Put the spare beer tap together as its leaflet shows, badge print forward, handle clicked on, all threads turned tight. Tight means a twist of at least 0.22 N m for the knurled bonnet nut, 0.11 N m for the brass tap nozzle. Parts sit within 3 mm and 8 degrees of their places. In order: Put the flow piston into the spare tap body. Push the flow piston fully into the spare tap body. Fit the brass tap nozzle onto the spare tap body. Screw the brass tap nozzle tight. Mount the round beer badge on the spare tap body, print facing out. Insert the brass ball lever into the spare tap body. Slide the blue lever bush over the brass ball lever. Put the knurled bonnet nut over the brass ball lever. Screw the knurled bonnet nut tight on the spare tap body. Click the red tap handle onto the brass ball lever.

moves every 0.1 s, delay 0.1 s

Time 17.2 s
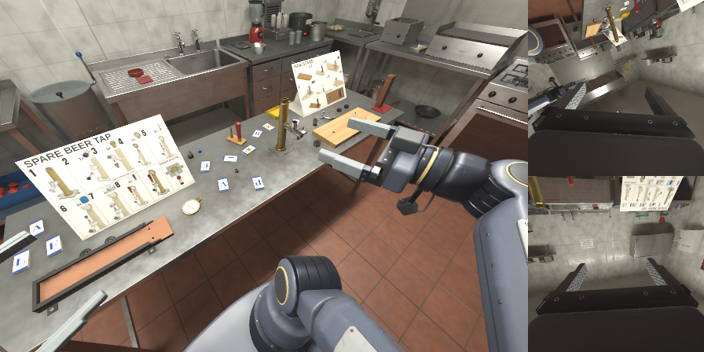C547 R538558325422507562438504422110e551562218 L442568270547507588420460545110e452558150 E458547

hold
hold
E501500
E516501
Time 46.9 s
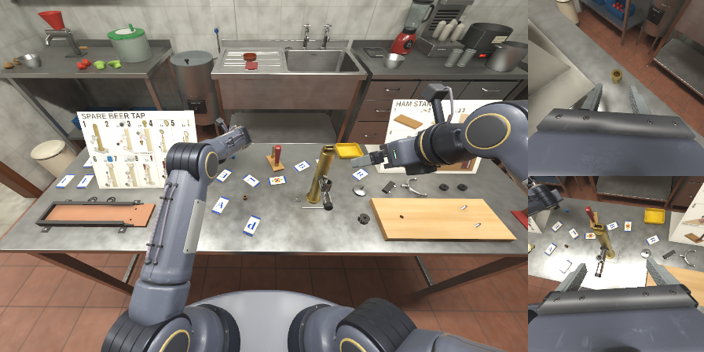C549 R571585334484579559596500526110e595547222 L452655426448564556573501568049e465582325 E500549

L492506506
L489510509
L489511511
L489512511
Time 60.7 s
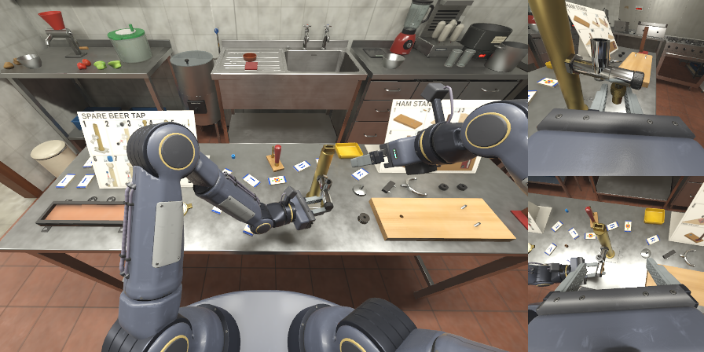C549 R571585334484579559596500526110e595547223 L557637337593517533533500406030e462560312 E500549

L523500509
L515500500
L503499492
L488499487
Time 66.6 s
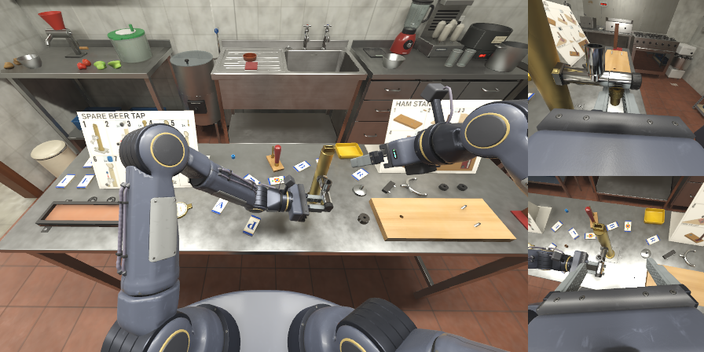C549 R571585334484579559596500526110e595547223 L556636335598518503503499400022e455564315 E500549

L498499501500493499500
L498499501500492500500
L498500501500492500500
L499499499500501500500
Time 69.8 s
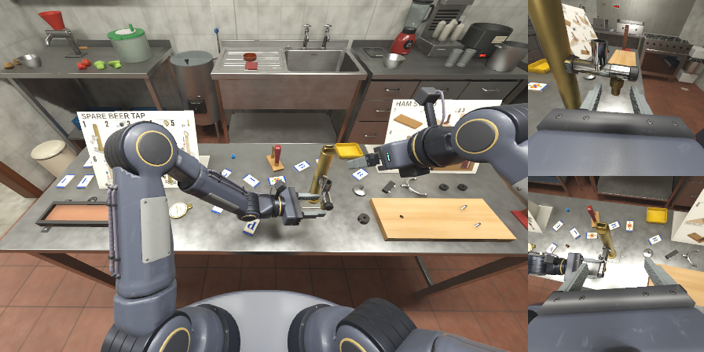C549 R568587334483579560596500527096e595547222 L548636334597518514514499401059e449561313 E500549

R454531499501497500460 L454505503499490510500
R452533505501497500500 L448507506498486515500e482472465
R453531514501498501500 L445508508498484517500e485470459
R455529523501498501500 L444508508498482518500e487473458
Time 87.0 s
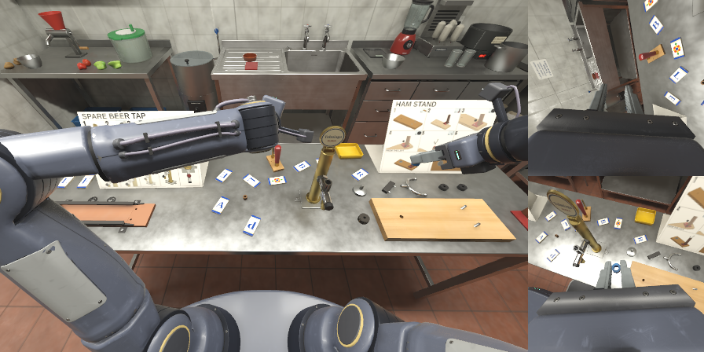C549 R595585334476579557592500538015e575537231 L506582370516556581475582448032e431542280 E500549

L465519543484492483500
L467520543484492483500e484521528
L468521542484492483500
L472524541483492482500
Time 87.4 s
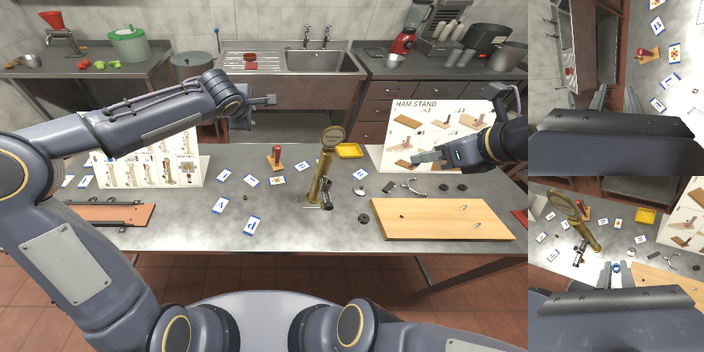C549 R595585334477579557593500538015e575537230 L494589386522568570499572431032e426547287 E500549

L484530535483492482500
L498537527484492483500
L512545520484492483500
L521551515484492483500
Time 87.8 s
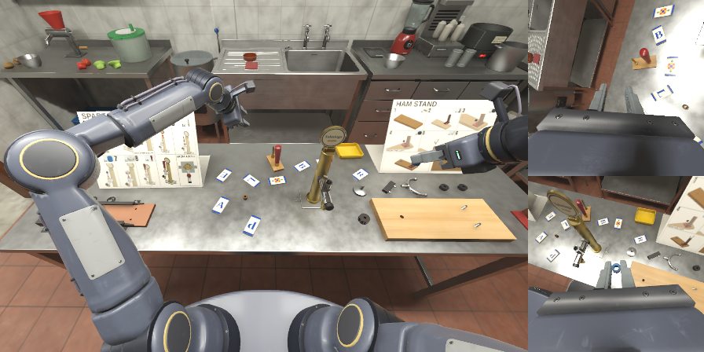C549 R595585334477579557593500538015e575537230 L489603400534576555524550417032e423559302 E500549

L525554514484492483500
L526553513484493483500
L525550512485493483500
L522545511486493485500e508543526
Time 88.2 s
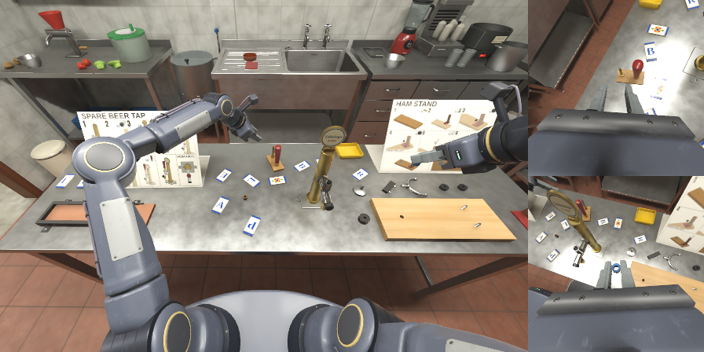C549 R595585334477579557593500538015e575537230 L499626406548578541543520412032e426574316 E500549

L516534509489495489500
L510522506493497492500
L505510502497498496500
hold
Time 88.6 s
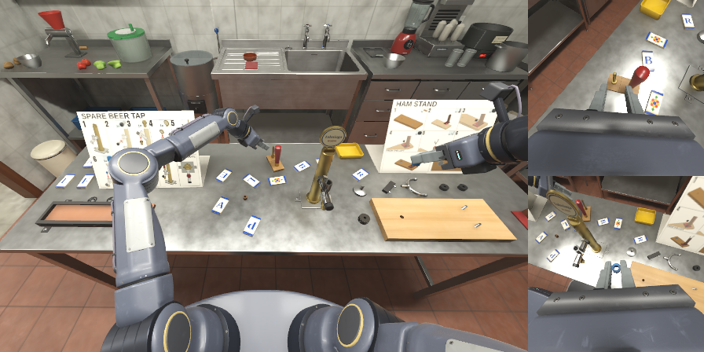C549 R595585334477579557593500538015e575537230 L506640410557575533550500413032e430588325 E500549

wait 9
R500500499
hold
hold
hold
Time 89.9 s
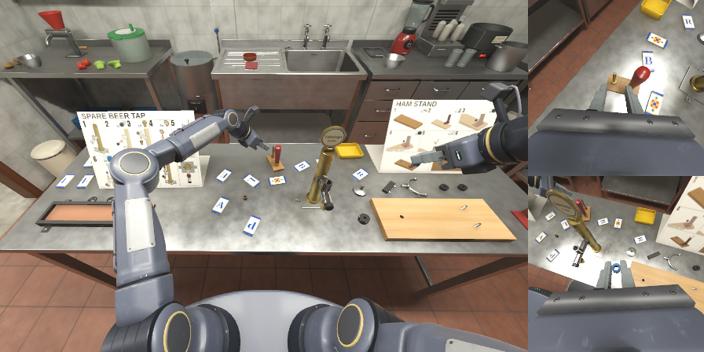C549 R596585334477579557593500538015e575537230 L506640410557575533550500414032e430589325 E500549

L504504503500500500488
L509509507
L513515509
L515517510
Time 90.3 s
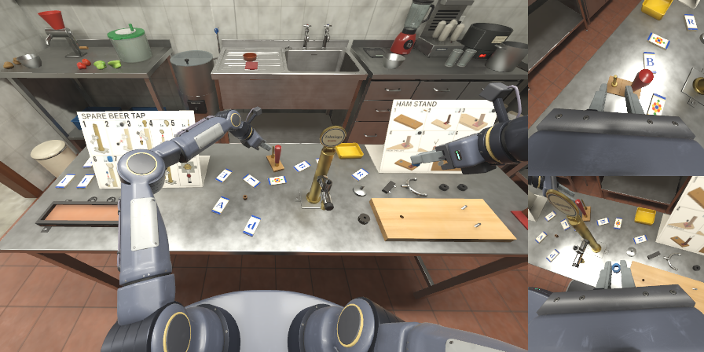C549 R596585334477579557593500538015e575537230 L508643412557575533550500414032e432591326 E500549

L514517509
L512514507
L509511505
L506508503
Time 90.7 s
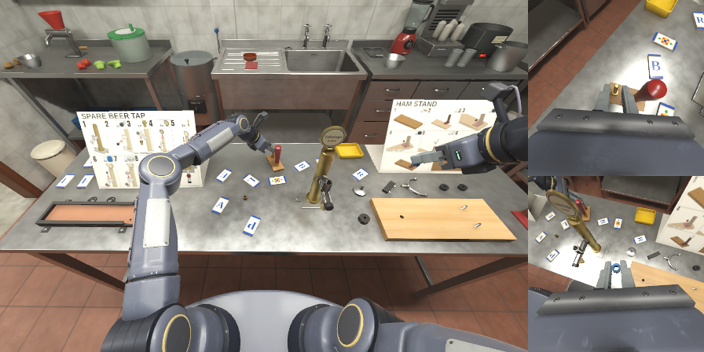C549 R596585334477579557593500538015e575537230 L514650416557575533550500414020e439597330 E500549

L502504501
hold
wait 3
L500499499500500500480
hold
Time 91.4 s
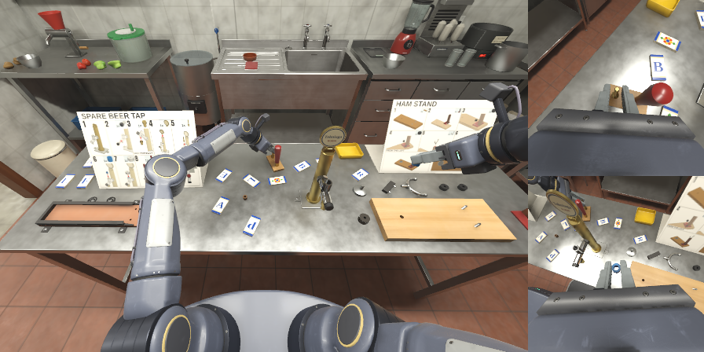C549 R596585334477579557593500538015e575537230 L515652417557575533550500414020e441599331 E500549

hold
hold
hold
hold
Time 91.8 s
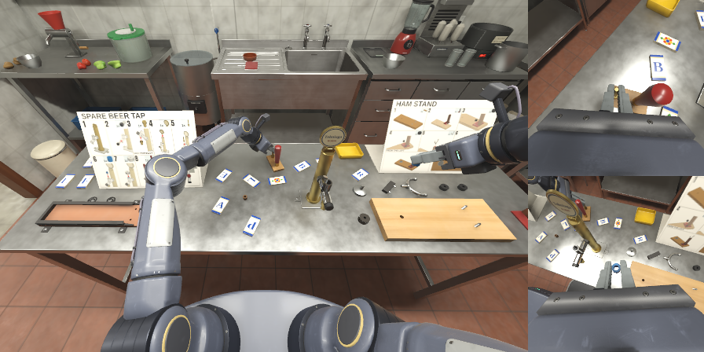C549 R596585334477579557593500538015e575537230 L515652417557575533550500414007e442599331 E500549

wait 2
L499493499
L499486498
L496477493
L491472486500501500500
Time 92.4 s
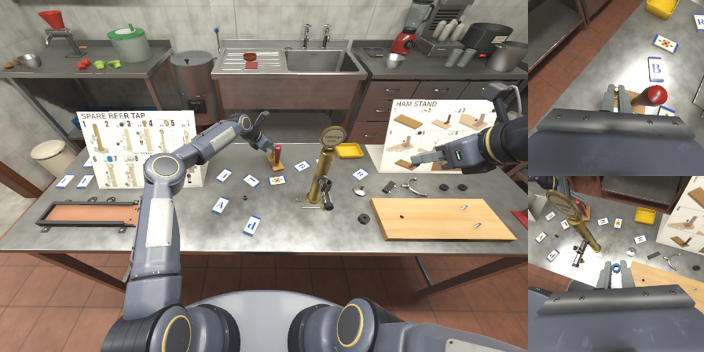C549 R596585334477579557593500538015e575537230 L515648417557575533550500414006e442597330 E500549

R499499498 L482469475500503499500
L478469464500504499500
L481469457500504500500
L492469452500505500500e471470475
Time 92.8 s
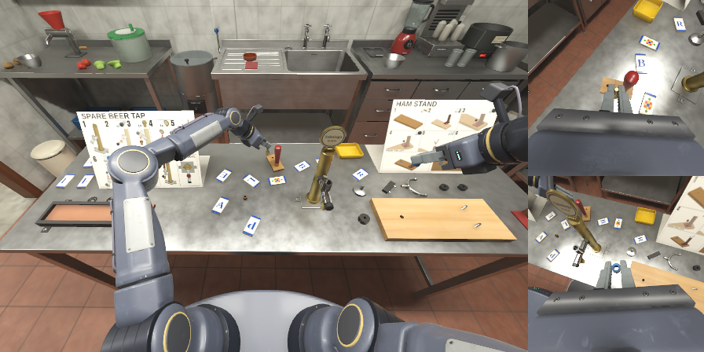C549 R596585334476579557592500538015e575537230 L508635405559574532547500412006e430586324 E500549

L506469450500505500500e481472477
L518469450499505500500e491472479
L524469449499505500500e498472480
L526468448500505500500e501472480
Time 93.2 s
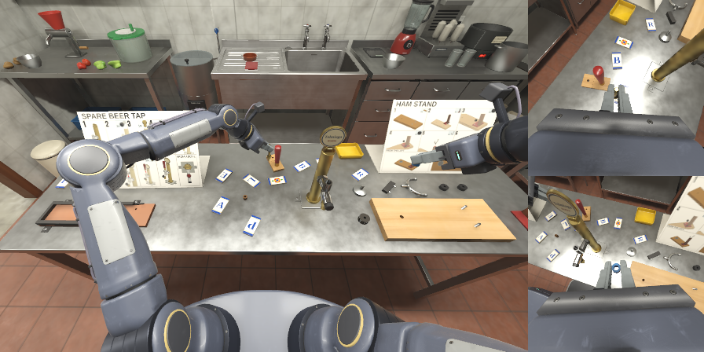C549 R596585334477579557593500538015e575537230 L512623385561575527541500409006e422574314 E500549

L525469449500505500500
L526470451500505500500
L531472455499505499500
L538474458499505499500
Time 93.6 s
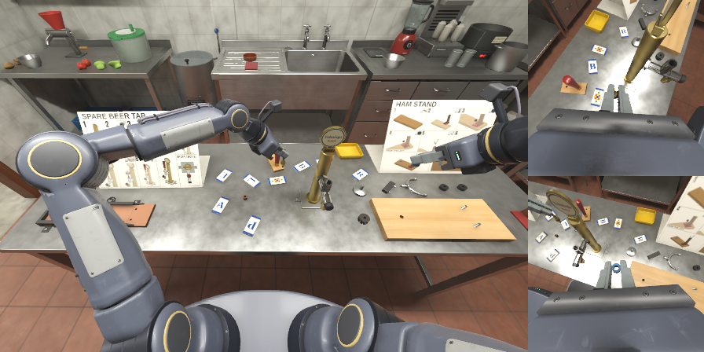C549 R596585334477579557593500538015e575537230 L523610364562575523535500406006e423562305 E500549

L543478463500504500500
L548480466500504500500
L547484470500504500500
L540490475500504500500
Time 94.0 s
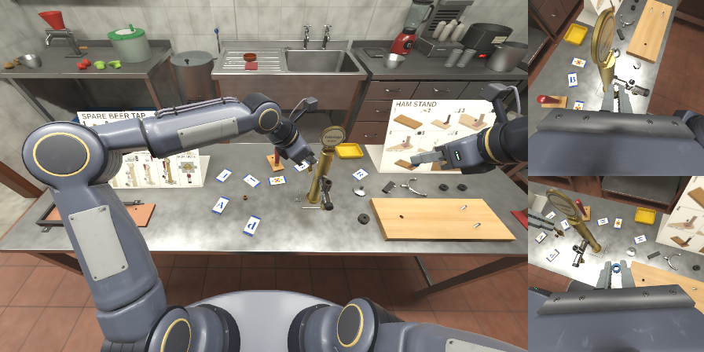C549 R596585334477579557593500538015e575537230 L545600347564575518528499404006e436554304 E500549

L528500483e519502506
L516509490501502499500
L505511495500501499500
L500509497
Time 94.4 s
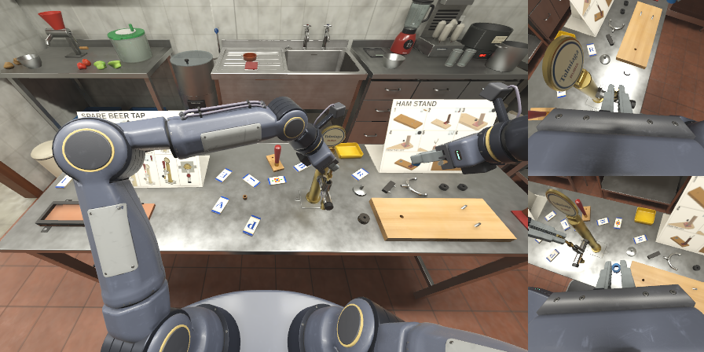C549 R595585334476579557593500538015e575537230 L553602343564575517525500403006e442555305 E500549

L499505499
hold
hold
hold
hold
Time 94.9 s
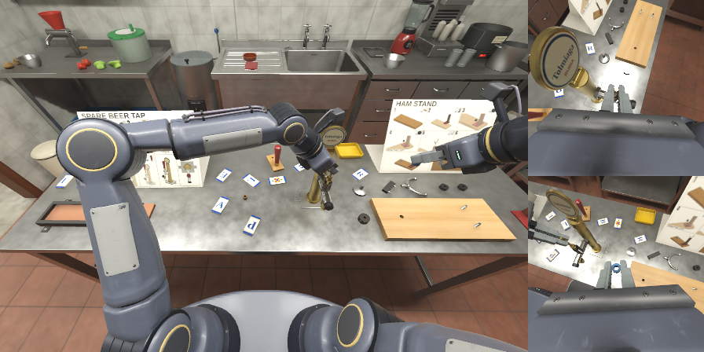C549 R596585334477579557593500538015e575537230 L553604343564575516526499403006e442555306 E500549

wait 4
L499500499
L500502499
L500503499
L500504499500500499500
L500504499
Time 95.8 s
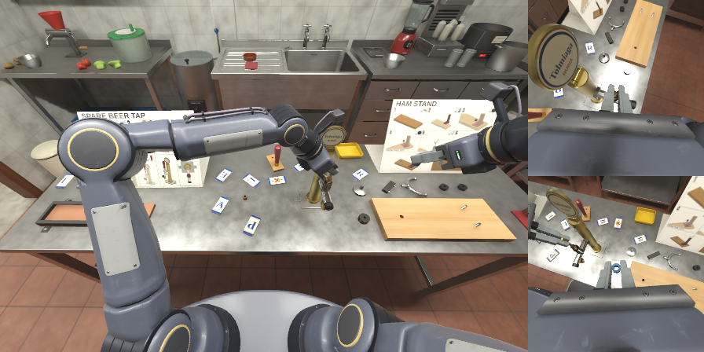C549 R596585334477579557593500538015e575537230 L554605343565575516525499403006e442555306 E500549

L499504500
L499504499
L499504499
L499504499
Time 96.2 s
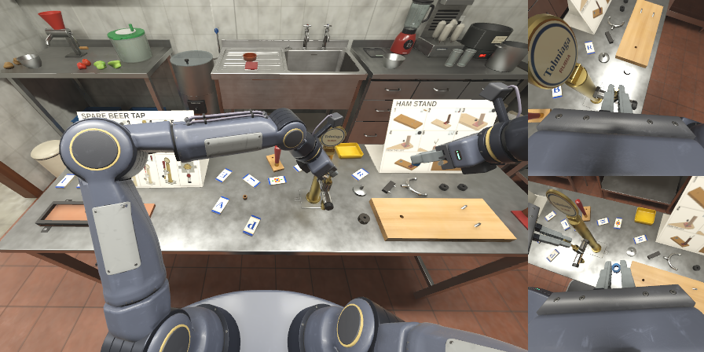C549 R596585334477579557593500538015e575537230 L554608343565574516526499403006e442556307 E500549

L499504499
L499504499
L499505499
L499504499
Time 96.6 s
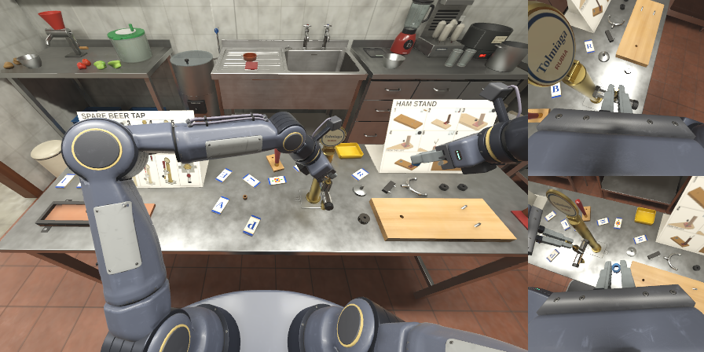C549 R596585334477579557593500538015e575537230 L554610343565574516526499403006e442556307 E500549

L499504499
L499503499
hold
hold
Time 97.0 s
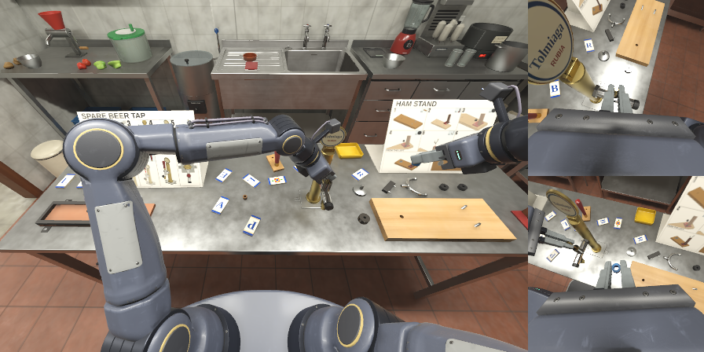C549 R596585334477579557593500538015e575537230 L554611343565574517526499403006e442557308 E500549

L499501499500500500518
hold
hold
hold
hold
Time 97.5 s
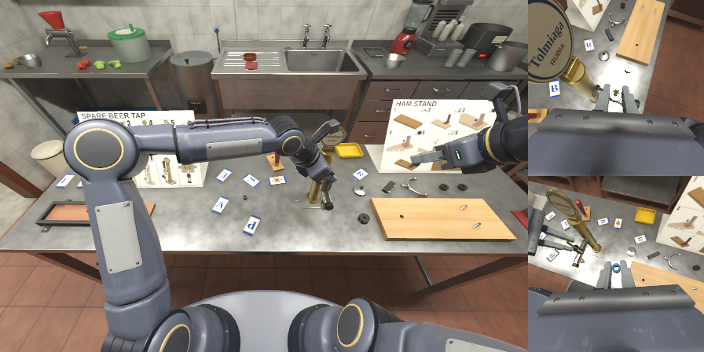C549 R596585334477579557593500538015e575537230 L554612343565574516526499403024e442557308 E500549

hold
hold
hold
R492503502499501500500 L496495498
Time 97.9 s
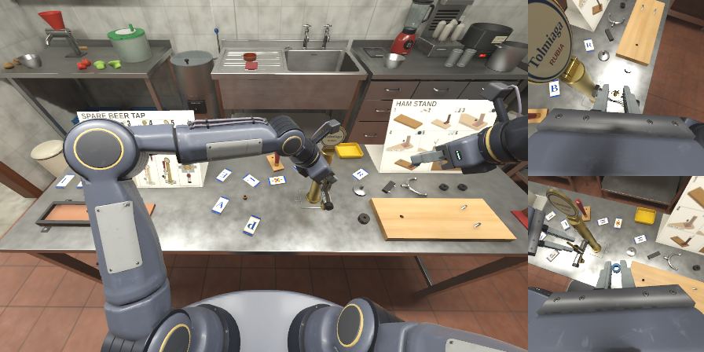C549 R596585334477579557593500538015e575537230 L554612343565574516526499403024e442557308 E500549

R483508506499503500500 L491490496
R471513510498506500500 L484484495
R459516514498507499500 L476479495500499501500
R450516514500507499500e496499500 L464479495500495503500
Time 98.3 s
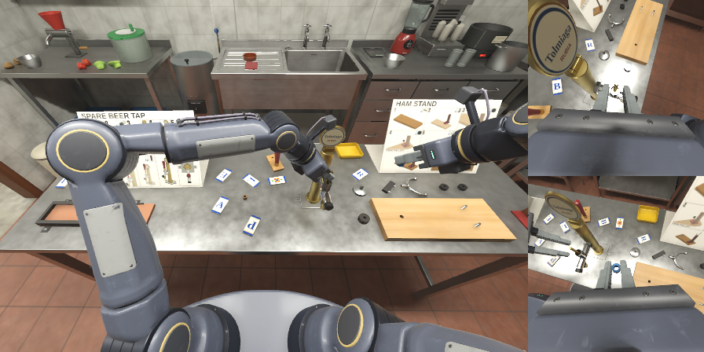C549 R587589338480580556595501532015e574537230 L549607342565574517526499403024e439555305 E500549

R446513512503506500500 L455481494501491504500
R443510509506504501500 L445484494502487505500
R445508506507502502500 L439488495501484506500
R455508502507500502500 L436490496501483507500
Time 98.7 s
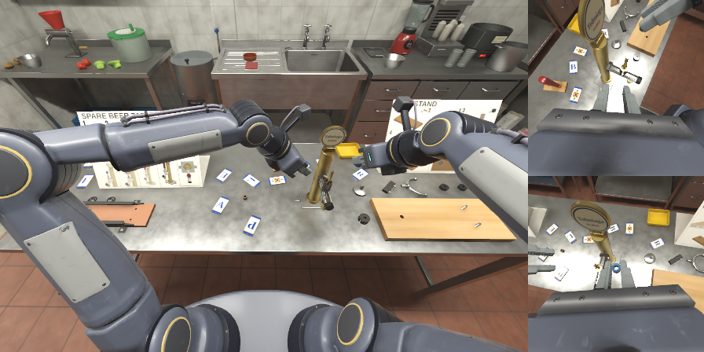C549 R564595343484577561597500525015e574537230 L529599340557578527540503408024e428547290 E500549

R467510500505499502500 L435490496501482507500
R483510499503499502500 L436491495501483507500
R494508500501500501500 L436490495501483506500
R499504499 L437490495501482504500
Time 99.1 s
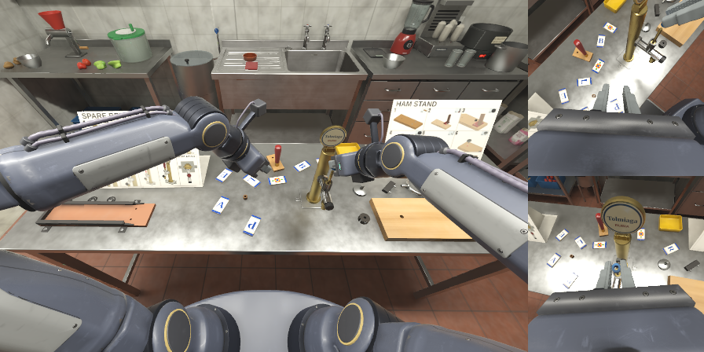C549 R553600343482573566597501526015e574537230 L502596338541582541561509422024e423539263 E500549

R500501499 L435489495500481501500
L437489495500482498500
L437488495501482496500
L436488495501481495500
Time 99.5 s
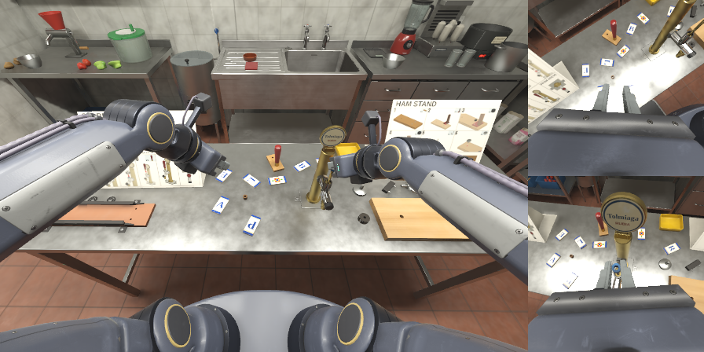C549 R552600344482573566597501525015e574537230 L475591336528581551580509441024e432536235 E500549

L437489495500481495500e520502474
L439490495500482495500e518501483
L445491495500484496500
L458493496500487497500
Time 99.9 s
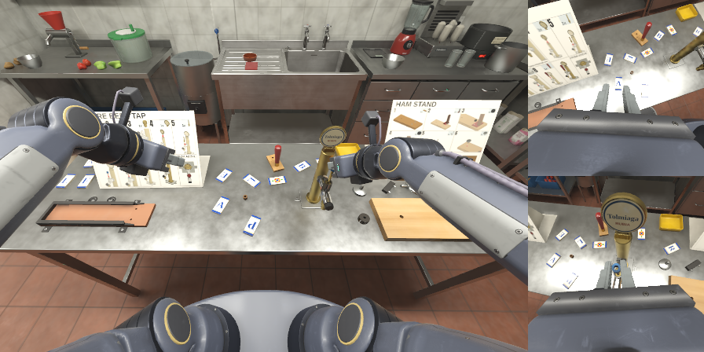C549 R552600344482573566597501525015e574537230 L449587334520579558593502464024e441538223 E500549

L472495498500491498500
L486497499
hold
L500500500
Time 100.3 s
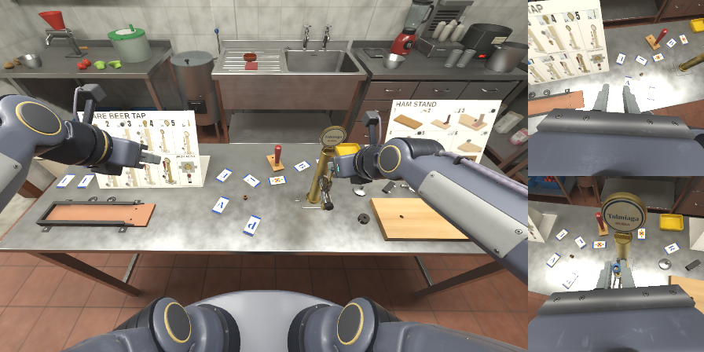C549 R552600344482573566597501525015e574537230 L438585333516578560597500475024e443538221 E500549

hold
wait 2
R500500500 L501500500
L502500500
hold
